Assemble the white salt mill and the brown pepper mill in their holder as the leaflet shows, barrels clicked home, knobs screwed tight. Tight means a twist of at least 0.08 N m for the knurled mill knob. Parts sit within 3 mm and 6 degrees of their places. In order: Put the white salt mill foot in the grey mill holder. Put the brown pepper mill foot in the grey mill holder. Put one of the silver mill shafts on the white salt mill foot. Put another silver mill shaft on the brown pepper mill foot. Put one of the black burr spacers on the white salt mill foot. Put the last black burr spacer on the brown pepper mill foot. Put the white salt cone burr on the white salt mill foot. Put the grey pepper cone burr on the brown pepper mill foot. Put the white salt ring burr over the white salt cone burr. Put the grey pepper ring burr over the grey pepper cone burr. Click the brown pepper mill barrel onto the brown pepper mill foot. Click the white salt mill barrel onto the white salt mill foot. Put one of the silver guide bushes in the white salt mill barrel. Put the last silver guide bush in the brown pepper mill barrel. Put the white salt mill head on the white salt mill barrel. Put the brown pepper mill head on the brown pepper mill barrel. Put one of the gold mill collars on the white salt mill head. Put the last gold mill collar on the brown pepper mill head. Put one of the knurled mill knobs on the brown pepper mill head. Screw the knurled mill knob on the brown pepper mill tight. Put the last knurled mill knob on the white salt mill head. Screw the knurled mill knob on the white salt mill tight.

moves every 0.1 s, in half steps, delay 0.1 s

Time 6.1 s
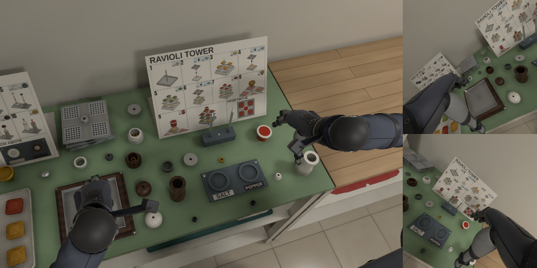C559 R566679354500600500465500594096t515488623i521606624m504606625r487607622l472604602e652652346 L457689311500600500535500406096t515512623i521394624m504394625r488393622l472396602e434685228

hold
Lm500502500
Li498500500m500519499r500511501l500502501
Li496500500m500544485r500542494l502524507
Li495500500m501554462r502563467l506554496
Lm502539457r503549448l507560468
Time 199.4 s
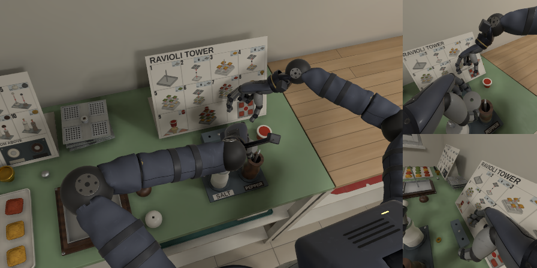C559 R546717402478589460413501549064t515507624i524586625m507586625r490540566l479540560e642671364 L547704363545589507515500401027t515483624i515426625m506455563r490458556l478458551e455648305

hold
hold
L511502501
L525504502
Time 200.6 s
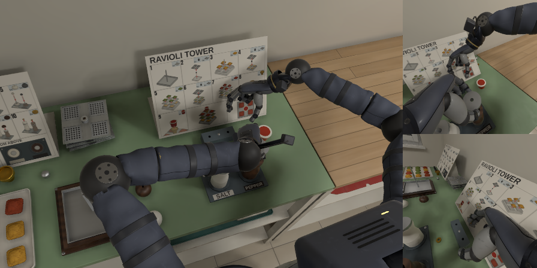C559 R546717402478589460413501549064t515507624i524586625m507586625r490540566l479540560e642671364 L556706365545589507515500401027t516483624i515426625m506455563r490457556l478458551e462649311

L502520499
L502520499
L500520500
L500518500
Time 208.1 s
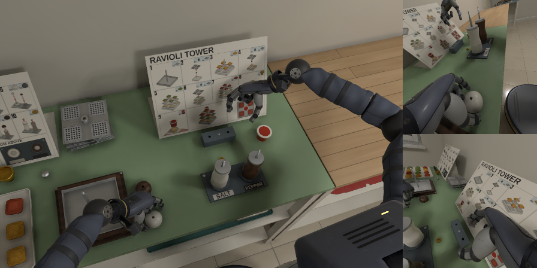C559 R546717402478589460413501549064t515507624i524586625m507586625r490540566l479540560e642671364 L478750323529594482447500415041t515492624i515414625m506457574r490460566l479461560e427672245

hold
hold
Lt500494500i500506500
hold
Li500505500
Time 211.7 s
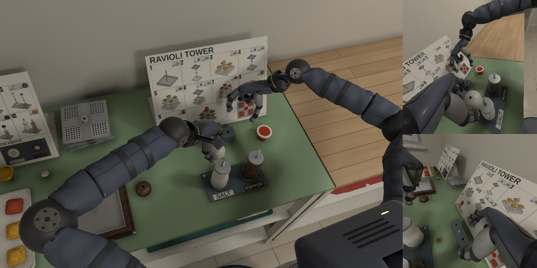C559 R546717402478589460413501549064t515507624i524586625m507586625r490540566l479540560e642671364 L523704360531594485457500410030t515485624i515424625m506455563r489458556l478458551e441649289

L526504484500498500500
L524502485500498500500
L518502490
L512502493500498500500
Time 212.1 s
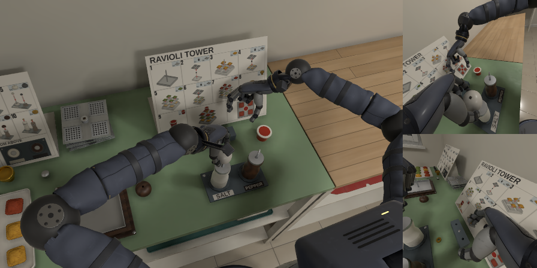C559 R546717402478589460413501549064t515507624i524586625m507586625r490540566l479540560e642672364 L528705357531594486458501409030t515485624i515424625m506455563r489458556l478458551e443646289

L506504495
L503508497
L502510499
L500510500
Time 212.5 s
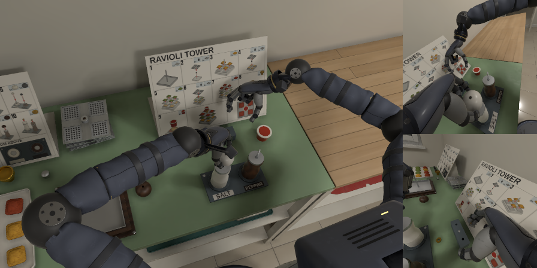C559 R546717402478589460413501549064t515507624i524586625m507586625r490540566l479540560e642672364 L529706356531594486459500409030t515485624i515424625m506455563r489458556l478458551e443645290

L500506500
hold
hold
L500506500
L500514500t500485498r500499500
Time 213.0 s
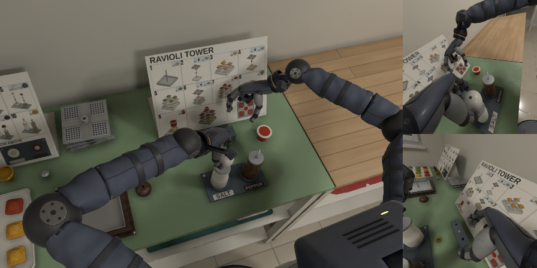C559 R546717402478589460413501549064t515507624i524586625m507586625r490540566l479540560e642672364 L529707356531594486459500409030t515485624i515424625m506455563r489458556l478458551e443646290

L500518500
L500518500
L500516500501500502500
L500512500
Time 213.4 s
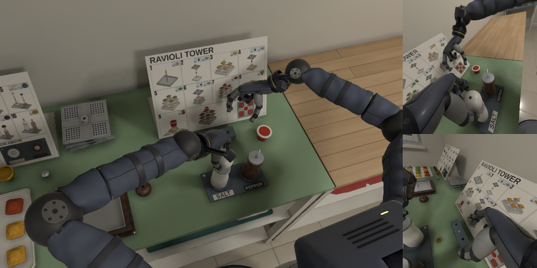C559 R546717402478589460413501549064t515507624i524586625m507586625r490540566l479540560e642672364 L529711356531594486459500409030t514484624i515424625m506455563r490457556l478458551e443648291

hold
L499502498
hold
hold
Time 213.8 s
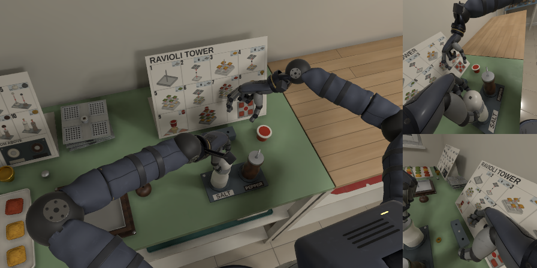C559 R546717402478589460413501549064t515507624i524586625m507586625r490540566l479540560e642672364 L529712356530594487459501409030t514484624i515424625m506455563r490457556l478458551e443648291

L500514500
L502526499e504506507
L502528499e504506507
L502520499e502506506
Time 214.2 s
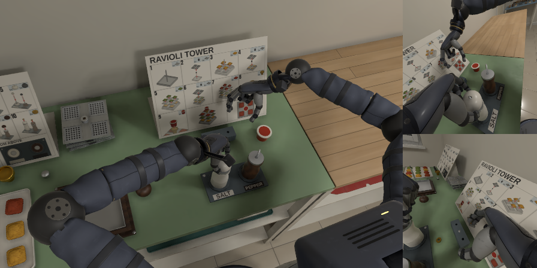C559 R546717402478589460413501549064t515507624i524586625m507586625r490540566l479540560e642672364 L529716356530594487459500409030t514484624i515424625m506455563r490457556l478458551e444649292

L500512500
hold
hold
hold
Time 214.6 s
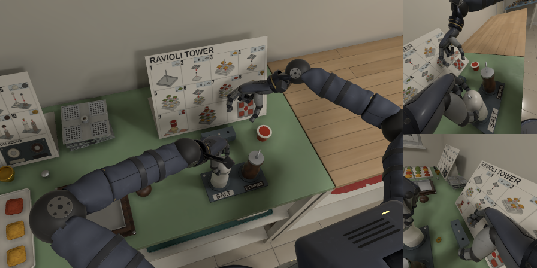C559 R546717402478589460413501549064t515507624i524586625m507586625r490540566l479540560e642671364 L529718356530594487459501409030t514484624i515424625m506455563r490457556l478458551e444650293

Lt501492499i501508499
Lt501500500i500501500
Lt500502500i500498500
Lt500502500i500497500
Lt500503500i500496500
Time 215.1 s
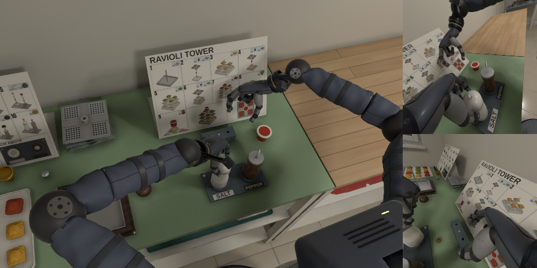C559 R546717402478589460413501549064t515507624i524586625m507586625r490540566l479540560e642671364 L529718356530594487459501409033t514487624i515422626m506455563r490457556l478458551e444650293

Lt500507500i500492500m500501503r500501502l500501501
Lt500505500i500494500m500501507r500502504l500500503
Lt501503500m500502507r500501503l500501503
Lm500500506r500501506l501503504
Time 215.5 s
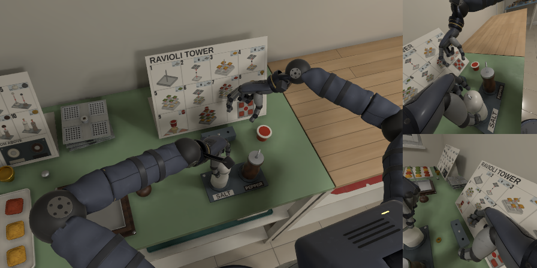C559 R546717402478589460413501549064t515507624i524586625m507586625r490540566l479540560e642671364 L529718356530594487459501409042t514492624i515414626m506456568r490459559l478459553e444650293

Lm500500504l501502504
L497496500m500500503r500501505l501501503
L493488504m500500502r500500502
L484476508r500500502l501500502
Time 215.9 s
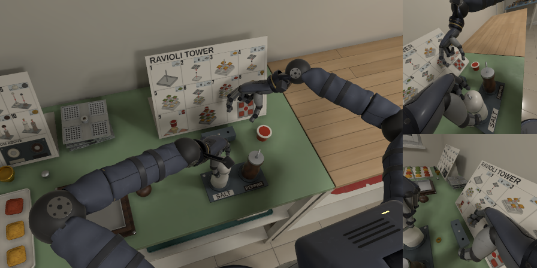C559 R546717402478589460413501549064t515507624i524586625m507586625r490540566l479540560e642671364 L529718356530594487459500409042t515493624i515414626m506457573r490460565l479461558e444650293

L475468510
L470460511l500500501
L466456515
L466456515
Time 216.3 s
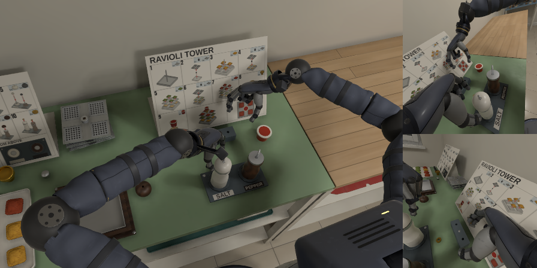C559 R546717402478589460413501549064t515507624i524586625m507586625r490540566l479540560e642671364 L523710359531594487459501409042t515493624i515414626m506456574r490460566l479461559e442649289

L472462513
L482474510
L491488505
hold
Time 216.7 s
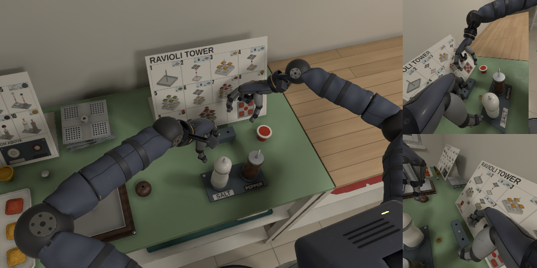C559 R546717402478589460413501549064t515507624i524586625m507586625r490540566l479540560e642671364 L518703361531594487459501409042t515493624i515414626m506456574r490460566l478461559e440649286

hold
hold
L486512496500498500500
L467524491500494500500e487508477
L447534486499492498500e479514465
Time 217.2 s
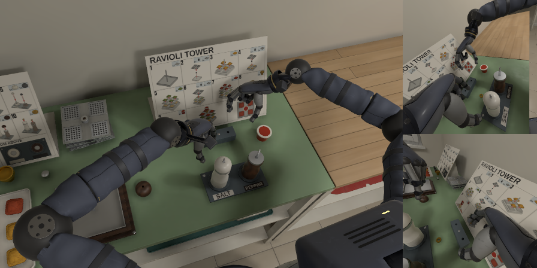C559 R546717402478589460413500549064t515507624i524586625m507586625r490540566l479540560e642671364 L516705361531594487460500408042t515493624i515414626m506456574r490460566l479461559e439649286

L436538485499490498500
L426548483500488500500
L419554481500488500500
L415556479500488500500
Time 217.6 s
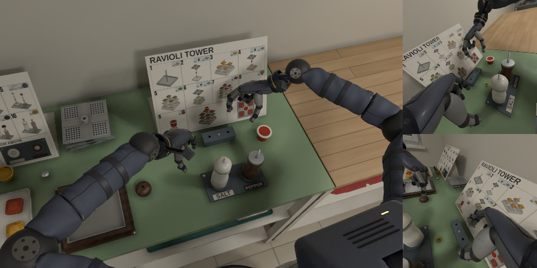C559 R546717402478589460413500549064t515507624i524586625m507586625r490540566l479540560e642671364 L501714357532594489467500406042t515493624i515414626m506456574r490460566l479461559e434654277

L415556479498486501500e481526448
L417554478498486501500e485522450
L418554479500486500500e488526453
L419554481500488500500e490524456
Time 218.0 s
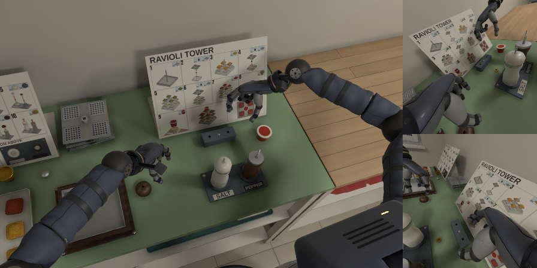C559 R546717402478589460413501549064t515507624i524586625m507586625r490540566l479540560e642671364 L483726353533594492477500403042t515493624i515414626m506456574r490460566l479461559e429660265

L424550483500488500500
L435542484500490500500
L446534488500492500500
L458526490500492500500
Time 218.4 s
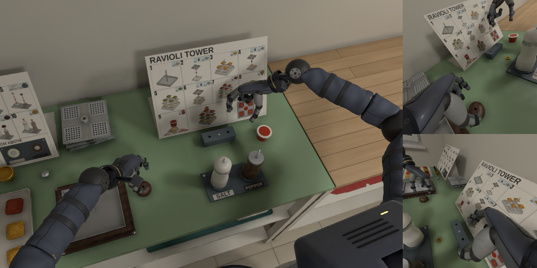C559 R546717402478589460413501549064t515507624i524586625m507586625r490540566l479540560e642672364 L468736349534594495485500401042t515493624i515414626m506456574r490460566l478461559e428665256

L471520493
L485512497
L494504499
hold
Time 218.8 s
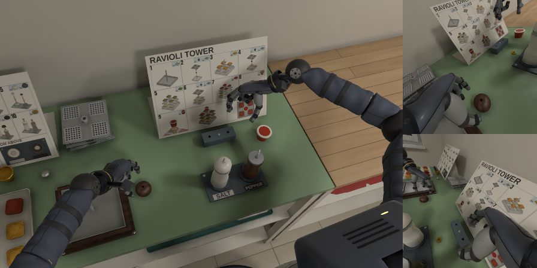C559 R546717402478589460413501549064t515507624i524586625m507586625r490540566l479540560e642672364 L462740348534594496488500401042t515493624i515414626m506456574r490460566l479461559e427668253

hold
L514514499500498500500
L526530497
L527538496
L522534498
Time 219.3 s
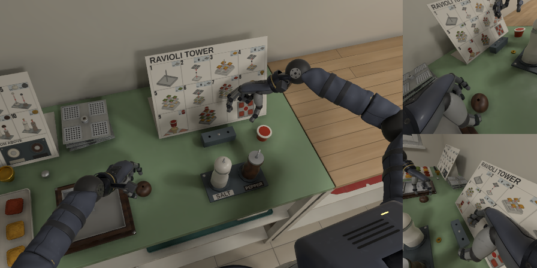C559 R546717402478589460413501549064t515507624i524586625m507586625r490540566l479540560e642672364 L465743348534594496489500401042t515493624i515414626m506456574r490460566l478461559e428668255

L512530498
L504524499
hold
L500504500
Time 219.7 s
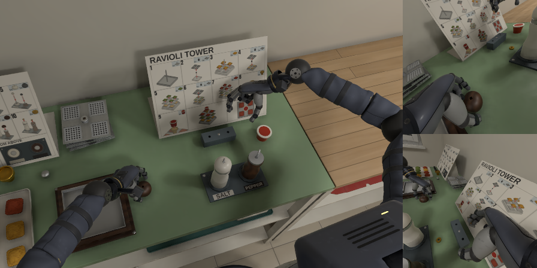C559 R546717402478589460413501549064t515507624i524586625m507586625r490540566l479540560e642672364 L468750348534594496489500401042t515493624i515414626m506456574r490460566l478461559e428671257

L500500500
hold
Lt500496500i500503500
Lt500495500i500504500
Lt500495500i500504500
Lt500496500i500505500
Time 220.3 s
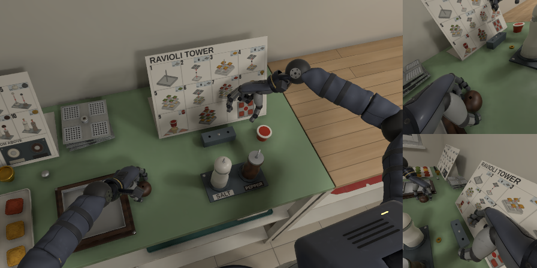C559 R546717402478589460413501549064t515507624i524586625m507586625r490540566l479540560e642672364 L468750348534594496489500401038t515490624i515417626m506456574r490460566l478461559e428671257

Lt500496500i500505500
Li500505500
Lt500496500i500505500
Lt500497500
Lt501492499i501509499m500500498r500500497l500499498
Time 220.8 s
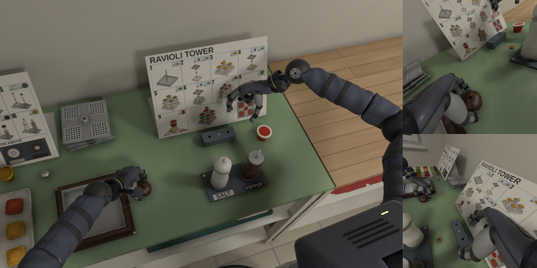C559 R546717402478589460413501549064t515507624i524586625m507586625r490540566l479540560e642672364 L468750348534594496489500401031t515486624i515422626m506456574r490460566l478461559e428671257

Lt501486498i502514497m500500497l501500497
L500498500t501486498m500500497r500500497l501499497
L500486500t501484498i501515497m500500497r500500497l501499497
L501470502m500500497r500500497e499482498
L509458508500502500500m500500497r500500497l500500498
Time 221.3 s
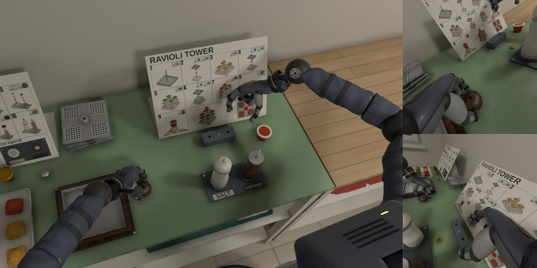C559 R546717402478589460413501549064t515507624i524586625m507586625r490540566l479540560e642672364 L468749348534594496489500401029t515485624i515424625m506456570r490460562l479460556e428670257

L521450516500506500500m500500497r500499497l500500498
L536444528498512501500
L547438539498516501500m500500497r500499497l500499498
L557432547500518500500
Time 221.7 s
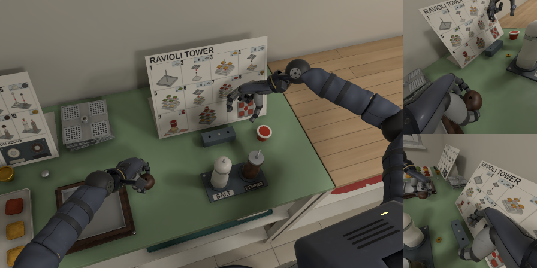C559 R546717401478589460413501549064t515507624i524586625m507586625r490540566l479540560e642672364 L472739351534594494484500401029t515485624i515424625m506456567r490459559l479460553e428666259

L560426551500520500500
L562424550500520500500m500499498r500499499l500499499e522470567
L562424550502520499500e525466565
L566428549500520500500e529474567
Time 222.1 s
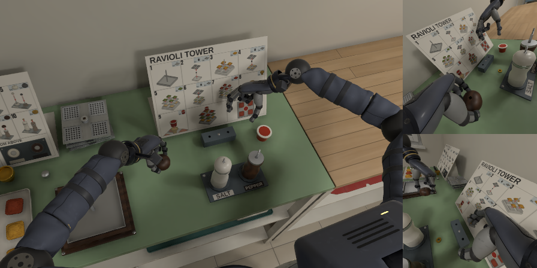C559 R546717402478589460413501549064t515507624i524586625m507586625r490540566l479540560e642671364 L485724361532594489470499405030t515485624i515424625m506456564r490458557l478459551e432661272

L572432547500520500500e534480570
L581440539500522500500e539480569
L589450530502522499500e542482567
L599466517502522499500e542486561
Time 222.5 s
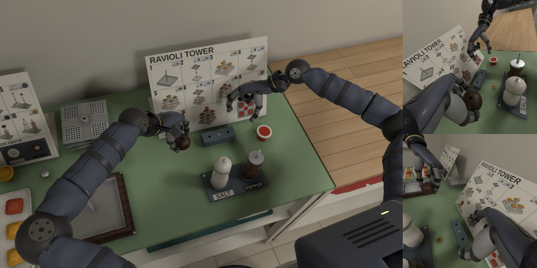C559 R546717402478589460413501549064t515507624i524586625m507586625r490540566l479540560e642671364 L500709371530594484455499411030t515485624i515424625m506455563r490458556l478458551e439656287

L605480505500520500500e544486557
L608492496500520500500e545488551
L609498494500520500500e548494552
L602500491499518498500e548498549
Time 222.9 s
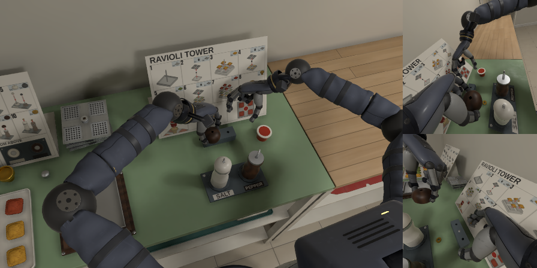C559 R546717402478589460413501549064t515507624i524586625m507586625r490540566l479540560e642672364 L523704373527594480441499419030t515485624i515424625m506455563r490458556l478458551e448653300

L593500493500516497500e546498543
L577500493502514499500
L565500494500512500500
L549500496500508500500
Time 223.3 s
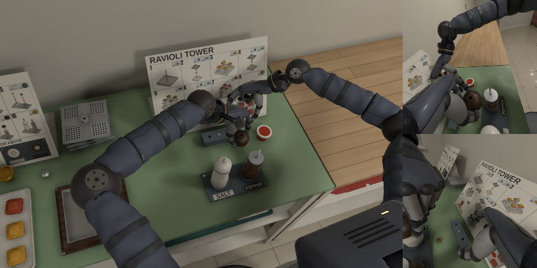C559 R546717402478589460413501549064t515507624i524586625m507586625r490540566l479540560e642671364 L543704371525594476432500427030t515485624i515424625m506455563r490458556l478458551e459652309

L536500496502506499500
L519498498
hold
L500498500500500500500
